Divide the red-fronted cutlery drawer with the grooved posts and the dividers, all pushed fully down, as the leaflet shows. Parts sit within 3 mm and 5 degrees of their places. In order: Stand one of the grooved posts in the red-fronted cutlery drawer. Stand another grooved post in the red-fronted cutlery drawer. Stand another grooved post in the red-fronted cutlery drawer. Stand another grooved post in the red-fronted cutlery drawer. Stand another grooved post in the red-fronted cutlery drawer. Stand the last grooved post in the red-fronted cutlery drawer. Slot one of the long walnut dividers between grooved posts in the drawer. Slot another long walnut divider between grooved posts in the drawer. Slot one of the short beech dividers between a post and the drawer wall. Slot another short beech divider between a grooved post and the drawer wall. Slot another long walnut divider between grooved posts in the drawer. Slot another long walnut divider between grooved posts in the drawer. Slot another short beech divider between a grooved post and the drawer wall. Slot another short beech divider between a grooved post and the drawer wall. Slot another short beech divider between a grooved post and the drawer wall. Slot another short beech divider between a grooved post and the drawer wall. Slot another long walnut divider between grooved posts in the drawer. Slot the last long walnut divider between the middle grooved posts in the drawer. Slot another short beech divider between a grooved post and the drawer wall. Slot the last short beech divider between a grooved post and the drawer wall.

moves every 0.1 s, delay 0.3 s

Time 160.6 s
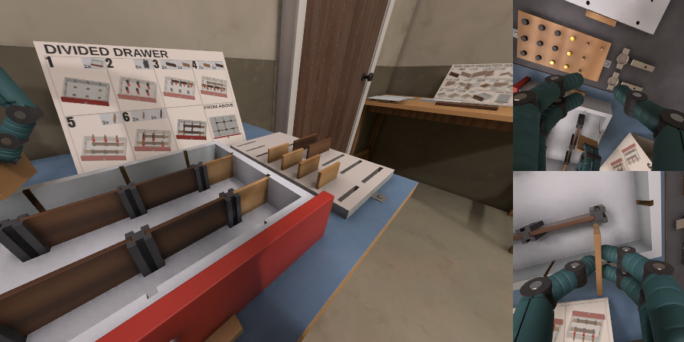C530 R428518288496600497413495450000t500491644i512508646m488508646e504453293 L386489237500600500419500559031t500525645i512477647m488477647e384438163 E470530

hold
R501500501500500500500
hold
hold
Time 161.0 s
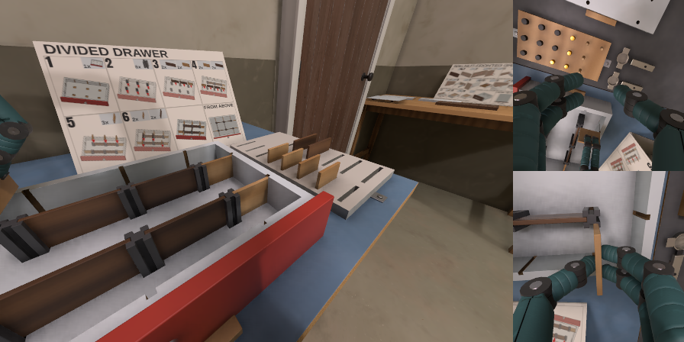C530 R426522286495600496423494437000t500491644i512508646m488508646e502456292 L386489237500600500419500559031t500525645i512477647m488477647e384438163 E470530

R500501501
R500502502500500499500
R500503503
R500503503
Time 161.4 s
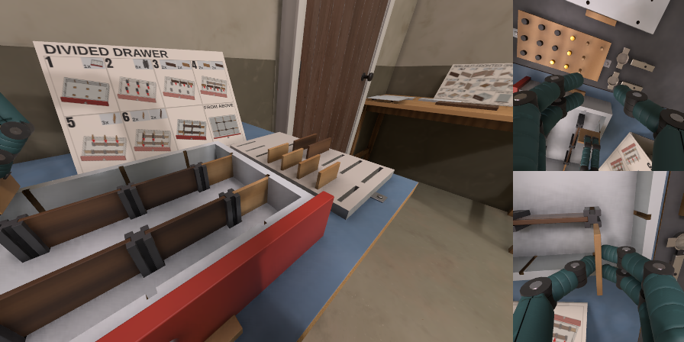C530 R426522286495600496423494437000t500491644i512508646m488508646e502456292 L386489237500600500419500559031t500525645i512477647m488477647e384438163 E470530

R500503502t500520489i500482491
R500502501
R500502500
R500502500
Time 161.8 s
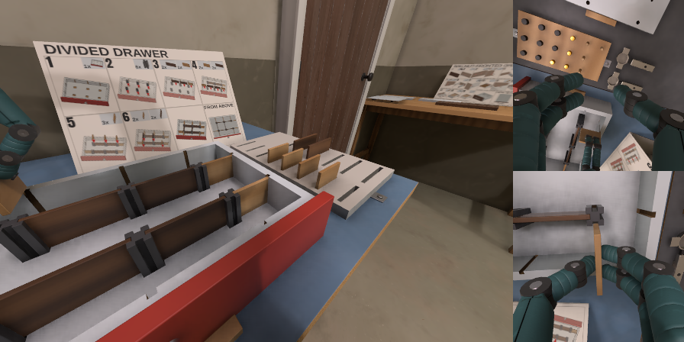C530 R426523287496600496423495437000t500491644i512508646m488508646e502457291 L386489237500600500419500559031t500525645i512477647m488477647e384438163 E470530

R500503500
R500502500
R500502500
R500502500
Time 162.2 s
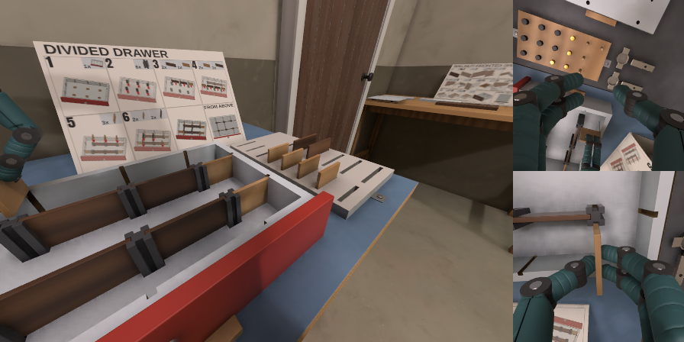C530 R426524288496600496423495437000t500491644i512508646m488508646e502457291 L387489237500600500419500559031t500525645i512477647m488477647e384438163 E470530

R500502500
R500502500
hold
hold
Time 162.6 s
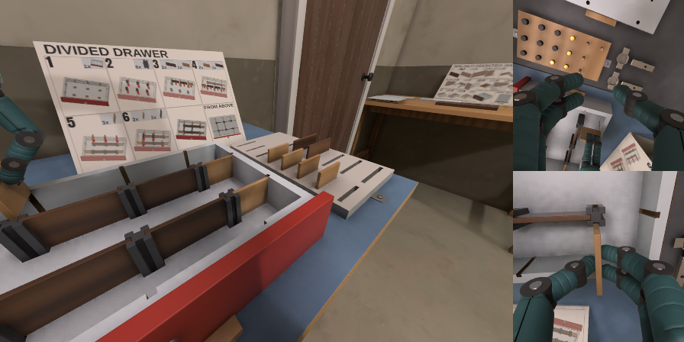C530 R426525288496600496423495437000t500491644i512508646m488508646e502458292 L386489237500600500419500559031t500525645i512477647m488477647e384438163 E470530

hold
R500507500
R500515500
R500519500
R500519500e498508498
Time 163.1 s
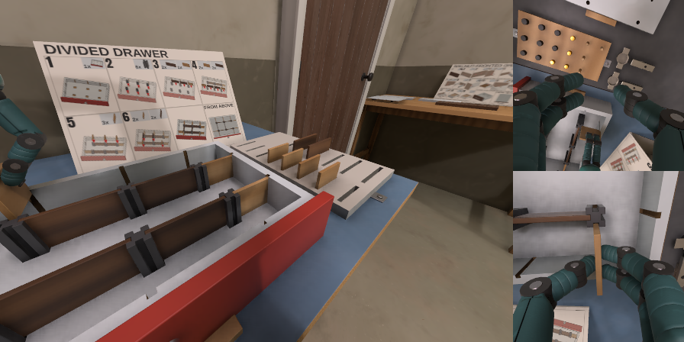C530 R426526288496600496423495437000t500491644i512508646m488508646e502458292 L386489237500600500419500559031t500525645i512477647m488477647e384438163 E470530

R500517500
R500513500
R500510500
R500506500500499500500
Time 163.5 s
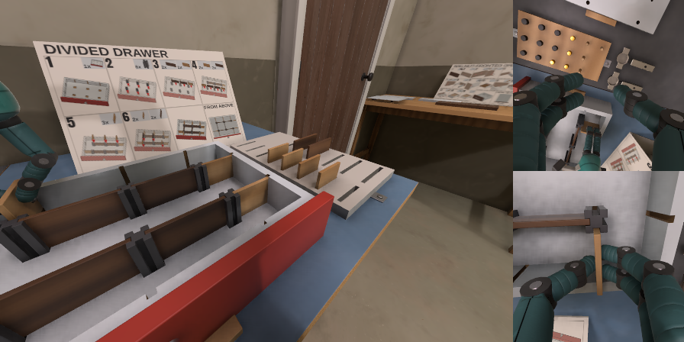C530 R426532288496600496423495437000t500491644i512508646m488508646e501462291 L386489237500600500419500559031t500525645i512477647m488477647e384438163 E470530

R500503500
R500502500
hold
hold
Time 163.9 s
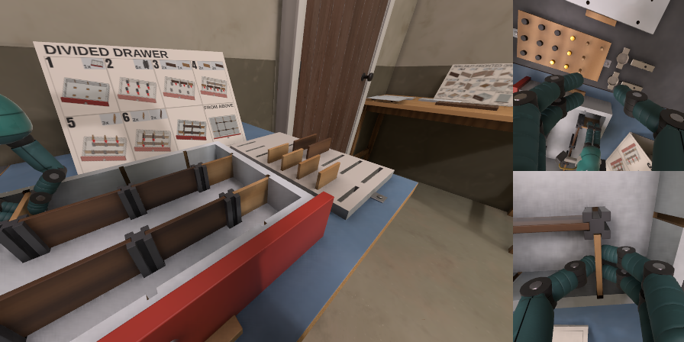C530 R426537288496600496423495436000t500491644i512508646m488508646e501465291 L387489237500600500419500559031t500525645i512477647m488477647e384438163 E470530

R500501500t500510495i500491496m500491496
R500500500t500500501i500499500m500499500
Rt500499500i500501500m500501500
Rt500498500i500503500m500503500
Rt500497499i500504500m500504500
hold
Ri500503500m500504500
Rt500498501i500502500
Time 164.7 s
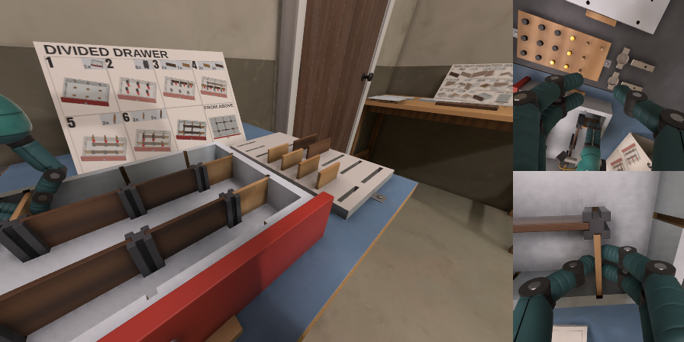C530 R426537288497600496423495436004t500488645i512510647m488510647e501465291 L386489237500600500419500559031t500525645i512477647m488477647e384439163 E470530

R501494500500501500500i500502500
R501485500
R505479503500505500500t500499500
R515479509500513499500
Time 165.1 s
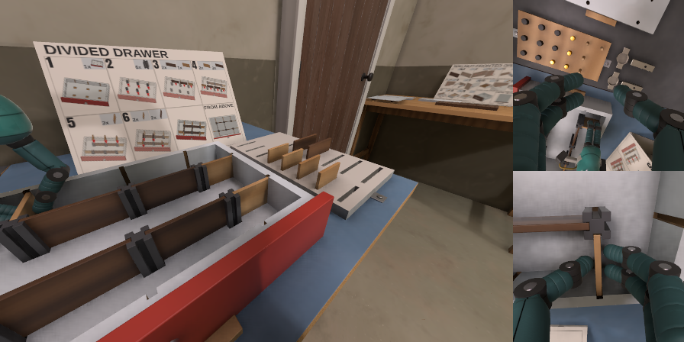C530 R426538288496600496423495436010t500486645i512513646m488514647e501465291 L387489237500600500419500559031t500525645i512477647m488477647e384438163 E470530

R527483516500517499500t500498500i500501500m500501500e525481522
R536487523500518500500e535481528
R542491526500519500500t500499500i500501500m500501500e540485528
R544495527500519499500m500501500e541489525
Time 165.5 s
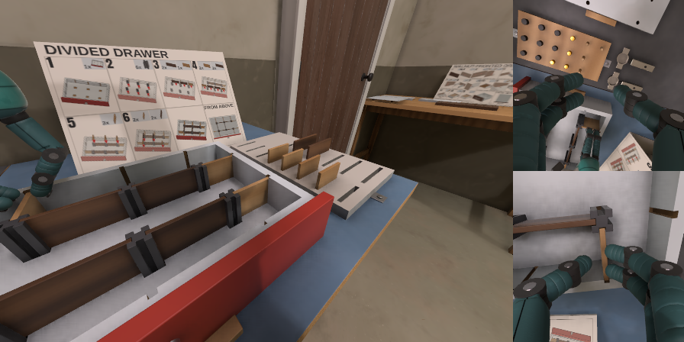C530 R429530289497600497417495444013t500484645i512515647m488515647e504460294 L386489237500600500419500559031t500525645i512477647m488477647e384439163 E470530

R544497527500518499500e541490522
R544499526500518499500e541492519
R544498527500519499500e541493515
R544498527499519499500e541493512
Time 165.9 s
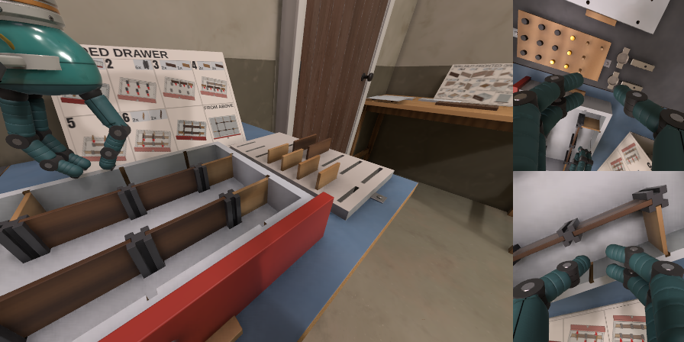C530 R447525300496600499405496470015t500483645i512516647m488516647e521453306 L387489237500600500419500559031t500525645i512477647m488477647e384439162 E470530

R544499527499518499500
R544500527500518499500
R544498527500519499500
R544499527500519498500
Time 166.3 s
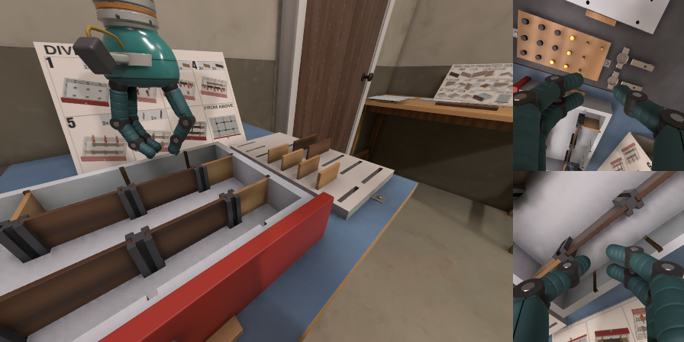C530 R466525312496600500400496498016t500483645i512516647m488516647e540449313 L387489237500600500419500559031t500525645i512477647m488477647e384438162 E470530

R544499527500518499500e537494500
R544500527500518499500e536494498
R544502526500518499500e534498497
R543504526499519499500e532501496
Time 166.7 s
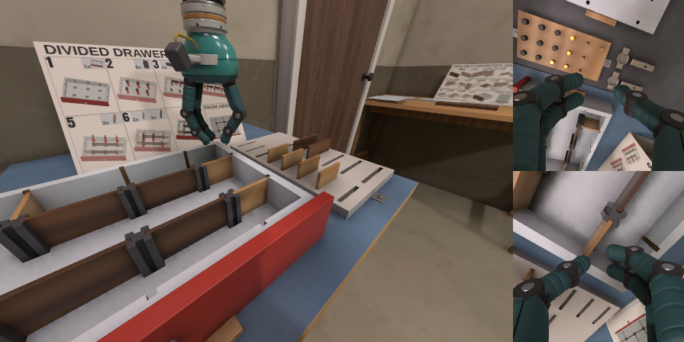C530 R486524323498600500403498526016t500483645i512516647m488516647e558448316 L387489237500600500419500559031t500525645i512477647m488477647e384438163 E470530

R539508524499519499500e527503496
R531511520500518499500e520503497
R521513513500518499500
R512513507500518499500
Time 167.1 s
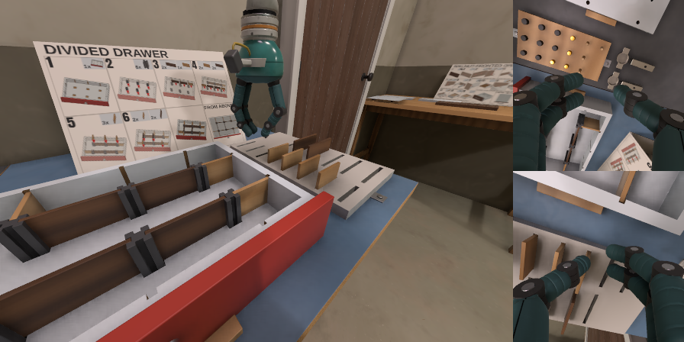C530 R505525335499600500415499552016t500483645i512516647m488516647e574447314 L387489237500600500419500559031t500525645i512477647m488477647e384438163 E470530

R505508504500514500500
R501504501500507500500
R500501500
hold
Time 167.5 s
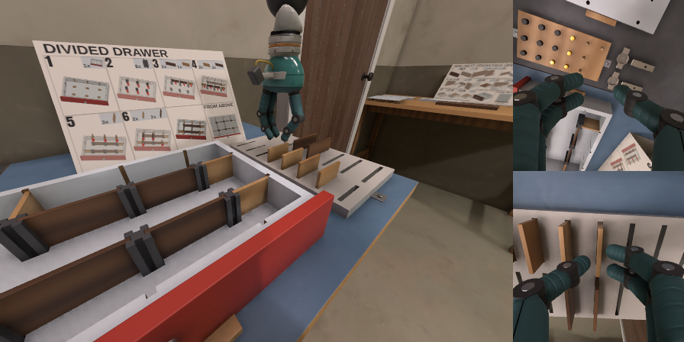C530 R515530341500600500432500574016t500483645i512516647m488516647e580448314 L386488237500600500419500559031t500525645i512477647m488477647e384438163 E470530

hold
R500505500
R500510500
R500514500
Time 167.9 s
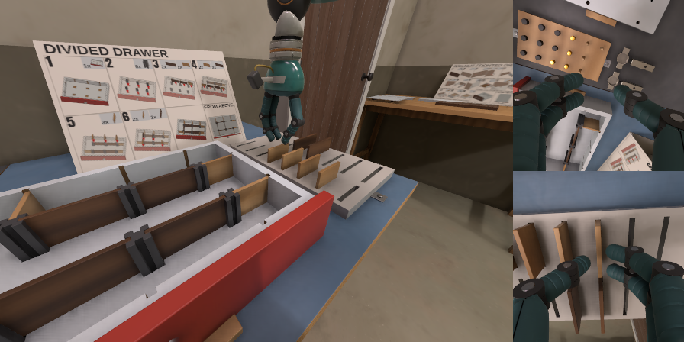C530 R516531341500600500437500578016t500483645i512516647m488516647e580449314 L386488237500600500419500559031t500525645i512477647m488477647e384438163 E470530

R500515500t500504500i500496500m500496500
R500513500t500505500i500495500m500495500
R500508500i500495500m500495500
R500503500t500505500i500495500m500495500
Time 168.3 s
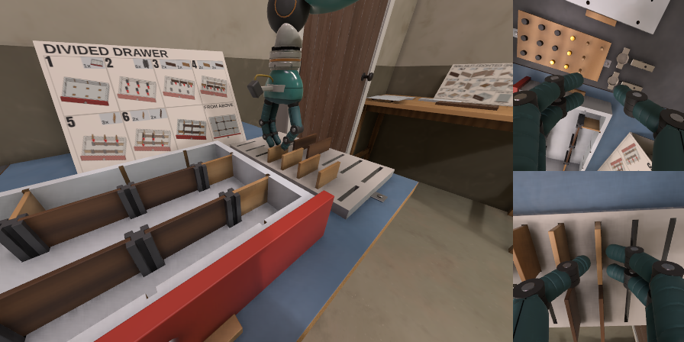C530 R516536341500600500437500578015t500483645i512516647m488516647e579451314 L386488237500600500419500559031t500525645i512477647m488477647e384438163 E470530

R500501500t500505500i500495500m500495500
Rt500505500i500495500m500494500
Rt500504498i500496498m500496498
R500499500t500512494i500490495m500490495
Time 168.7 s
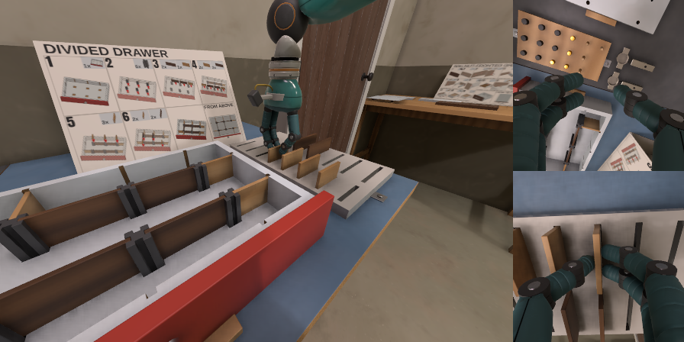C530 R516539341500600500437500578004t500489646i512510647m488510647e579452315 L387488237500600500419500559031t500525645i512477647m488477647e384438163 E470530

R500490500t500520489i500484492m500484492
R499479500500499500500t500522487i500483491m500483491
R496469497500492500500t500522487i500482491m500483491e501484496
R491464494500485500500t500521488
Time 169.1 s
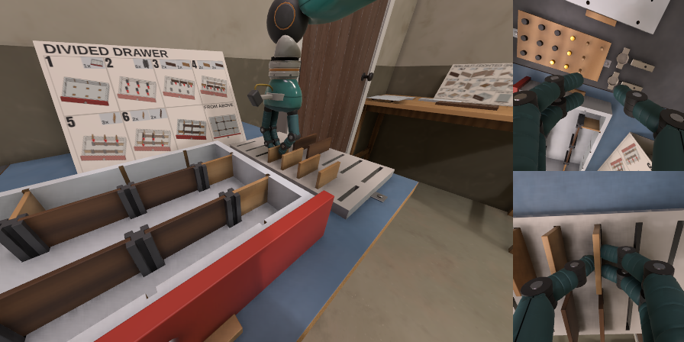C530 R516538341500600500437500578001t500490646i512509647m488509647e579452315 L386489237500600500419500559031t500525645i512477647m488477647e384438163 E470530

R483465491500482500500
R476472487500481500500
R470477485500481501500
R467482482500482500500
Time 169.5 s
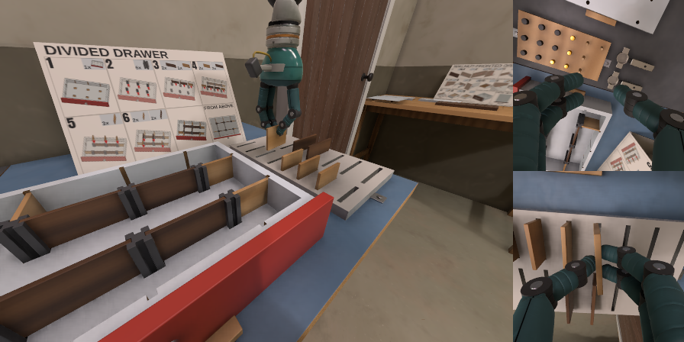C530 R514526340500600500428500570000t500491645i512508646m488508646e579447313 L387489237500600500419500559031t500525645i512477647m488477647e384438162 E470530

R465487481500482500500e473493502
R464490481500481501500
R464493481500481501500
R464494480500482501500
